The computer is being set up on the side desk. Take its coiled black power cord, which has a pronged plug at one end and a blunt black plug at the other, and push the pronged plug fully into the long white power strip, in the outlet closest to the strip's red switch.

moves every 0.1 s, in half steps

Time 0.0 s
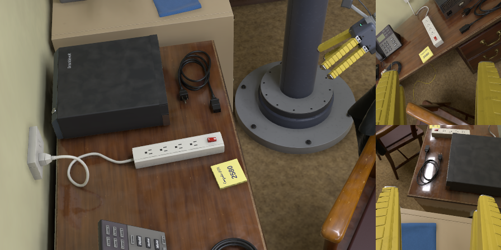C549 R458733623520567428402508480110e453704751 L570742509421559485514541590110e691716561

L500500500500500500460
L491500509500500500460
L473498520502498500460
L450500534504496500460
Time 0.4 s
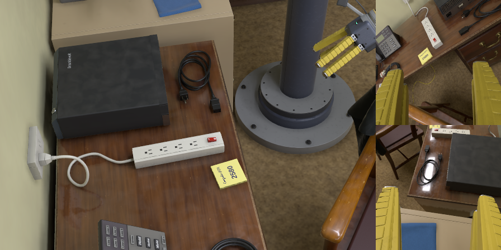C549 R458733623520567428402508480110e453704751 L568742511421560485513540591100e689717561

L429502540508490499460
L412510535514484499460e415560496
L402518524518480499460e396568498
L406524509518480499466e381580515
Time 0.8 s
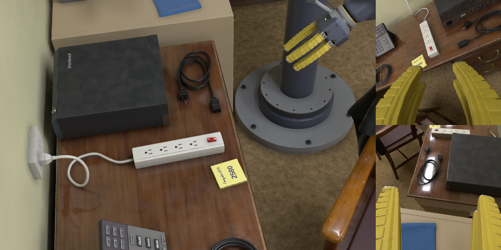C549 R458733623520567428402508480110e453704751 L551744518423561483505532595047e674728560

L423524494516482499500e367596546
L435524487514484499500e353604570
L436532479514482497500e343588574
L427542469516480497500e336562565
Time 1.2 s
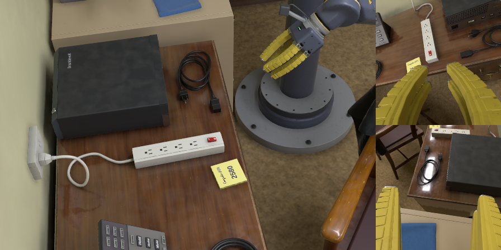C549 R458733623520567428402508480110e453704751 L536749515426564481493521597028e645746571

L421550458518478497500e345536548
L420556452518478497500e366512526
L426558446518476497500e375498520
L431562443518476499500e366490526
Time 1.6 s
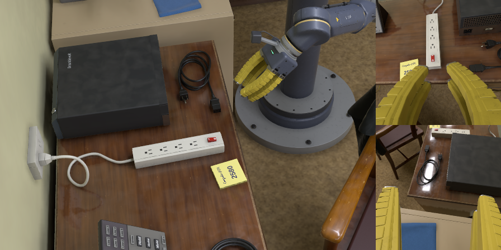C549 R458733623520567428402508480110e453704751 L520760506430568479479508597028e616750578

L436564445516480499500e362482531
L438568451510486497500e383472517
L446566456504490498500e425470496
L457560465
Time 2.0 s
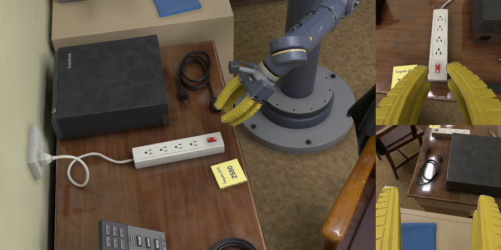C549 R458733623520567428402508480110e453704751 L505775496432571479469499595028e593745580

L470550472
L479538482
L489526489
hold
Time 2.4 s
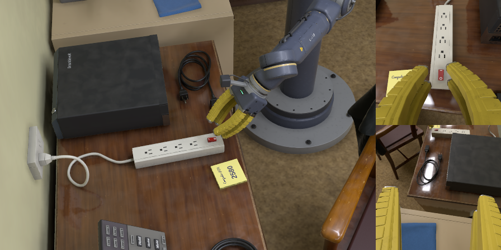C549 R458733623520567428402508480110e453704751 L501782493433571478469500595028e590741577

hold
hold
hold
L496514498
L490528499
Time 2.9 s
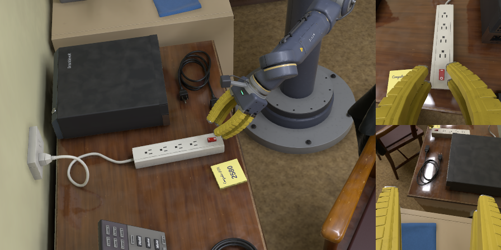C549 R458733623520567428402508480110e453704751 L501782493433571478468500595028e589741577

L488536499
L492534499
L496532498
L498528502500498500500
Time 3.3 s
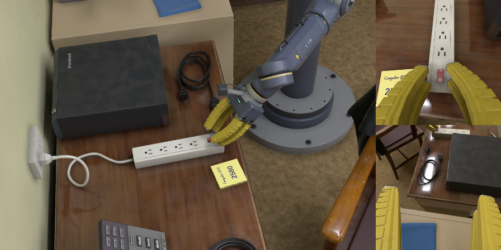C549 R458733623520567428402508480110e453704751 L499789492433571478469500595028e588740576

L501516512500494500500
L504510524500490500500
L505510534500486498500
L507510536500484498500e494528557
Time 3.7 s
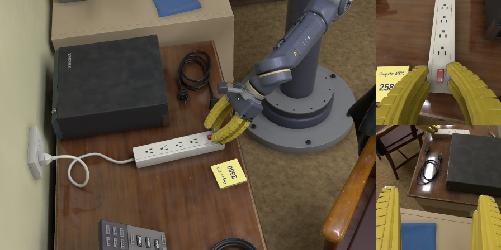C549 R458733623520567428402508480110e453704751 L499790496434570473463500593027e588743582

L504510530500488500500e486522553
L504510522500490500500e485514543
L503510514e490508525
hold
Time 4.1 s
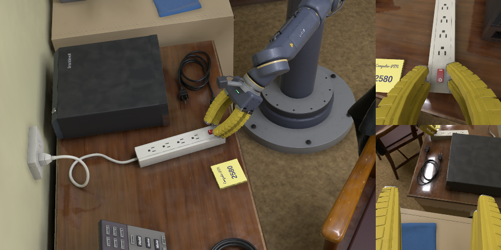C549 R458733623520567428402508480110e453704751 L500790500436570469456500590027e586746590

hold
L507494513500502498505e491504519
L512480523498506494500e483506533
L508470529493516490500e484504529
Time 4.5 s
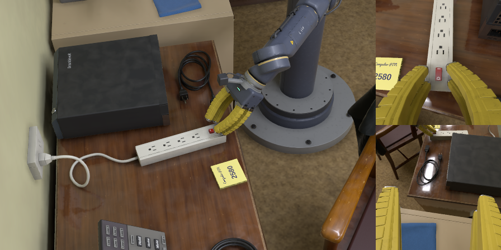C549 R458733623520567428402508480110e453704751 L501789502437571469458501591028e584747594

L502474528491524485500e495500510
L498480526489530483500
L492484527486532481500
L492488527486532481500
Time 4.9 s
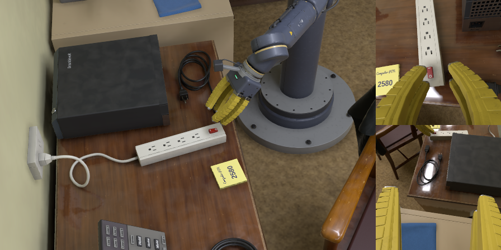C549 R458733623520567428402508480110e453704751 L501784507439575475474511596033e584747594

L490490529488532481500
L490490531489532483500
L486492531489532483500
L487496533488532481500
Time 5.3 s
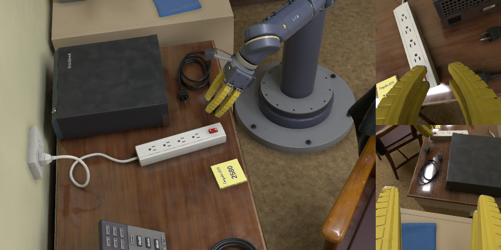C549 R458733623520567428402508480110e453704751 L499782514445581481501523597033e583746593

L484496531486532481500
L483496533486532481500
L483498533488532481500
L481498534488532481500
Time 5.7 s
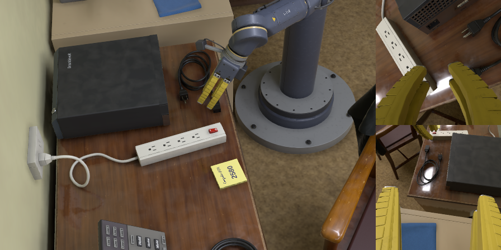C549 R458733623520567428402508480110e453704751 L495782521453587485526530592033e581745593

L480500532489532483500e491492493
L480500532487532483500e493492490
L482502531486532481500e497490484
L480504532488532481500e491488487
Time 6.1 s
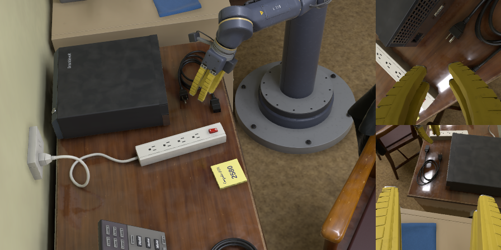C549 R458733623520567428402508480110e453704751 L492782528461591486550533580033e579743591

L480504530488530481500e485486491
L478504530489532483500
L480506530489532483500
L482508525488532481500
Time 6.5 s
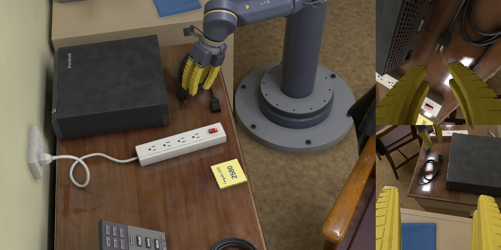C549 R458733623520567428402508480110e453704751 L487783534470594486570532564033e576740590

L482508523486532481500
L482508521486532481500
L481508519487530483500
L483508519489530483500
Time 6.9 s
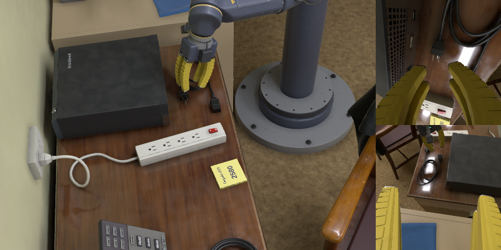C549 R458733623520567428402508480110e453704751 L484784538478596483585527546033e571737589

L485510517489530483500
L485510511491526485500
L487512509491520489500
L488516507493514492500
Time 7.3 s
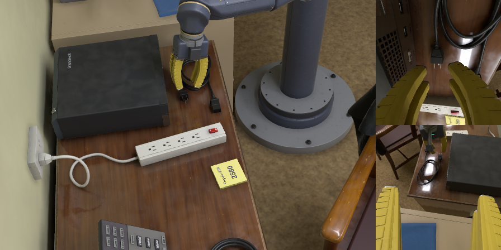C549 R458733623520567428402508480110e453704751 L481787541486597479595519525033e568734588

L488516503496510494500
L492510501
hold
hold
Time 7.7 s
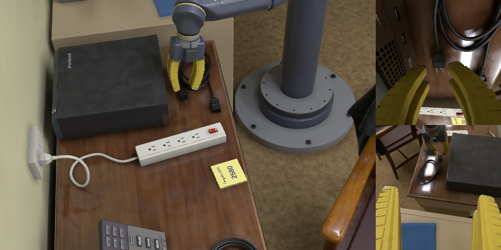C549 R458733623520567428402508480110e453704751 L479789541488597477596517520033e566732588

hold
L498512496
L496524494502500502500
L496534494
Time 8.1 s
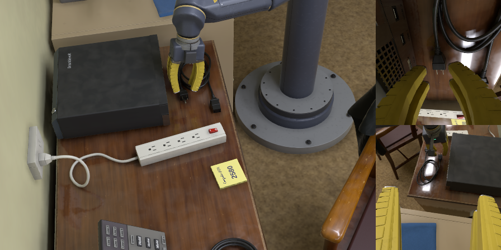C549 R458733623520567428402508480110e453704751 L479791541487597478596517520033e566731588

L496534496
L498532500
L498528502
L499520508
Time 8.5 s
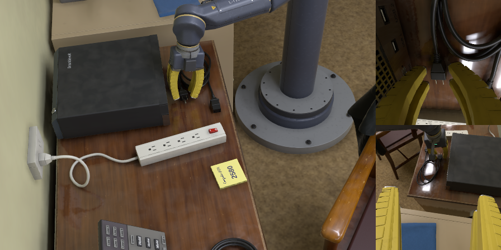C549 R458733623520567428402508480110e453704751 L478798540487597478596518521033e565730587

L497510514e502502502
L496504520
L496504520
L495504518
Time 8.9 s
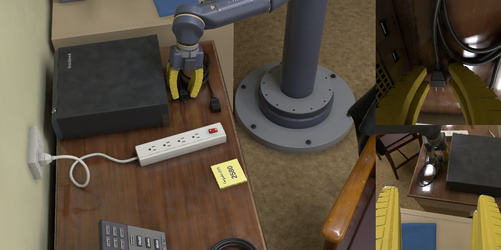C549 R458733623520567428402508480110e453704751 L478799543487597478596518520033e565731588

L497504514
L497502510
hold
hold
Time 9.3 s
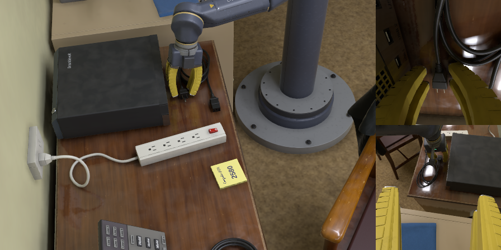C549 R458733623520567428402508480110e453704751 L477799545487597478596517520034e565731589

hold
hold
L500502502500500500488
hold
hold
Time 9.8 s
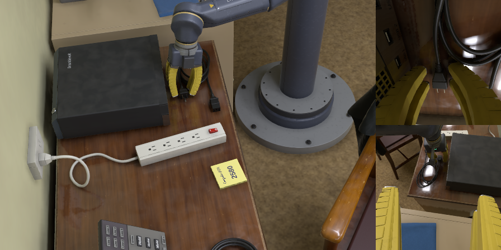C549 R458733623520567428402508480110e453704751 L477799545487597478596517520033e564731589

hold
hold
hold
hold
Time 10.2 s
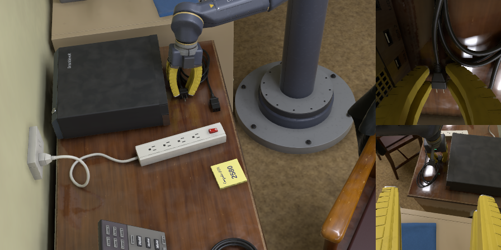C549 R458733623520567428402508480110e453704751 L477799545487597478596517520024e565732589

L500502500500500502496
hold
L500502500500500500500
L500502496
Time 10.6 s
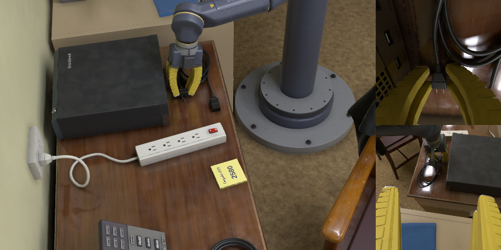C549 R458733623520567428402508480110e453704751 L477799546487597478596518520024e565732589

L501500490
L503500484
L505500482
L503500486
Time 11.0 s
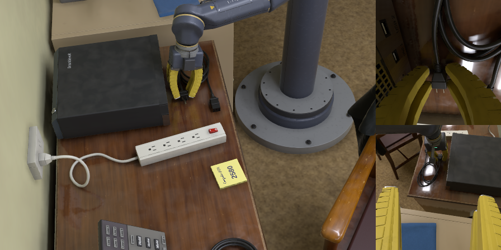C549 R458733623520567428402508480110e453704751 L478799543487597478596518520024e565731588

hold
hold
hold
L500502500500500500510
L500502500500500500507
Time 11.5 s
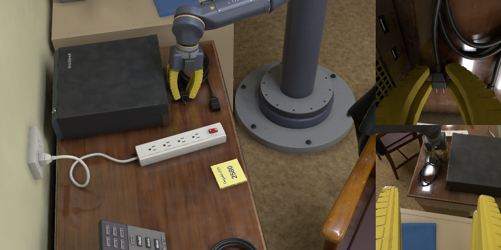C549 R458733623520567428402508480110e453704751 L478799542487597478596518520024e565730587

hold
hold
hold
hold
hold
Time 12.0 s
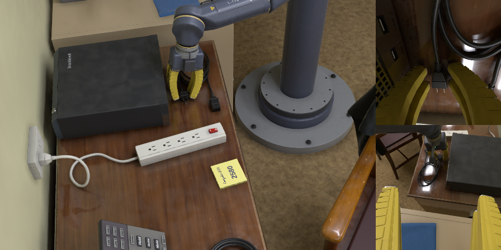C549 R458733623520567428402508480110e453704751 L478799542487597478596518520032e565730587

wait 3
L500500502
L500500506
L499500510
L499500510
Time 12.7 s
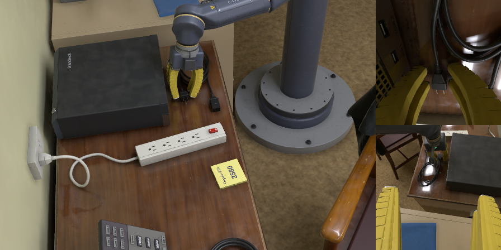C549 R458733623520567428402508480110e453704751 L478799543487597478596518520032e565731588

L498500506
hold
hold
L498500504
hold
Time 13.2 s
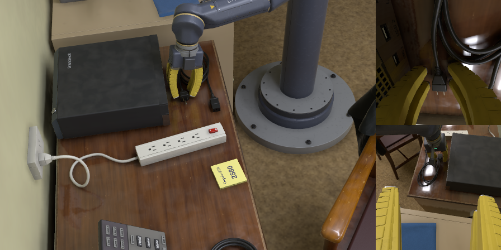C549 R458733623520567428402508480110e453704751 L477799544487597478596518520032e565731589

L498500504
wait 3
L500500500500500500468
hold
hold
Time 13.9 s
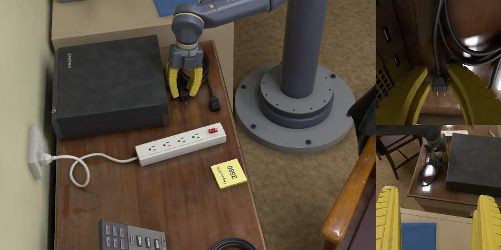C549 R458733623520567428402508480110e453704751 L477799545487597478596518520031e565731589

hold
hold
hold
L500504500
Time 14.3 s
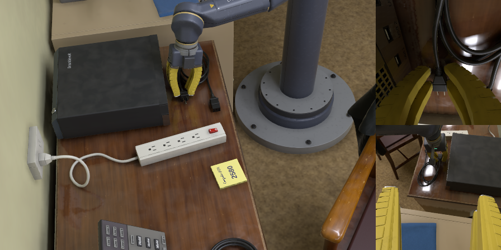C549 R458733623520567428402508480110e453704751 L477798545487597478596518520020e565731589

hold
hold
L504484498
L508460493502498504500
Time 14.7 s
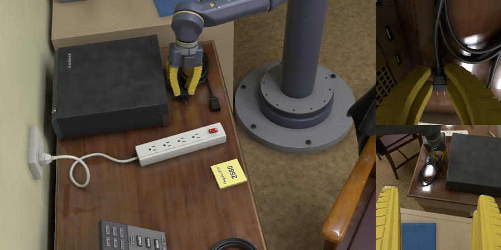C549 R458733623520567428402508480110e453704751 L478796545487597478596518520020e565732589

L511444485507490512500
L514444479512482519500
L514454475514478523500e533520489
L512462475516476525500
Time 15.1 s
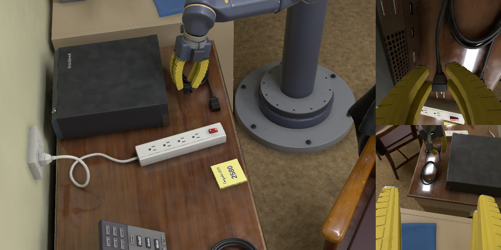C549 R458733623520567428402508480110e453704751 L480787541478596483591527531025e571736588

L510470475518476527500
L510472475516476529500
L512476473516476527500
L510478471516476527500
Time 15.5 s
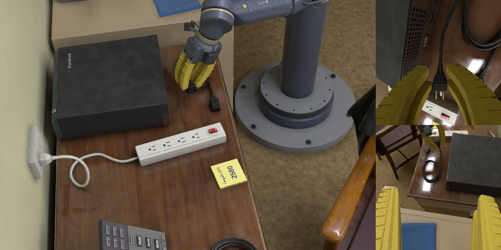C549 R458733623520567428402508480110e453704751 L482780535460591490576539552025e577740588

L511478467516476527500
L513480467516474529500
L511480467516474529500
L510482467516476529500
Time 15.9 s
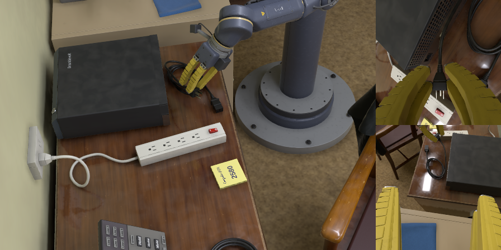C549 R458733623520567428402508480110e453704751 L485776528445583492557545569021e582743588

L511484465516476527500
L513484463516476527500
L511486463516476527500
L511490463516476529500e522512500
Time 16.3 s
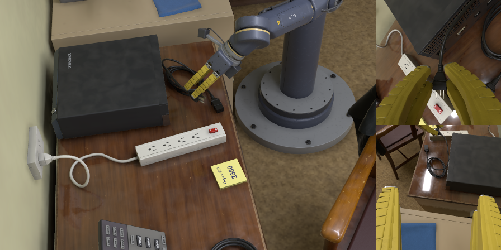C549 R458733623520567428402508480110e453704751 L487773521431572490535545582020e586745588

L509492463516474529500
L509494463516474529500
L507494465516476527500
L507496463516476527500
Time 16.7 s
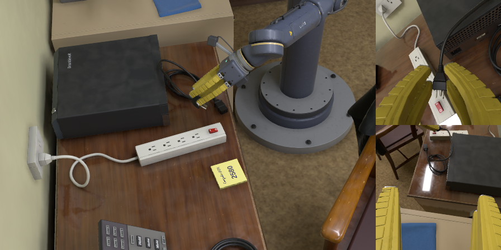C549 R458733623520567428402508480110e453704751 L489772514421559485512539591020e589747589

L507498465516476527500
L505500465516474529500
L506502467516474529500
L504504468516474527500
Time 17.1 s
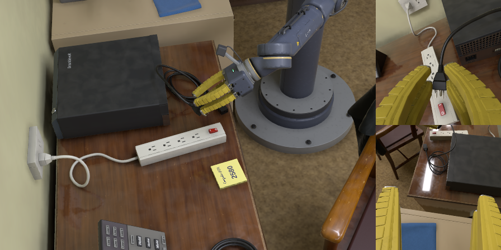C549 R458733623520567428402508480110e453704751 L490772507414545477489527596020e589748591

L502508470516474527500
L498508472516474529500
L498512474516476527500
L498514474516476525500
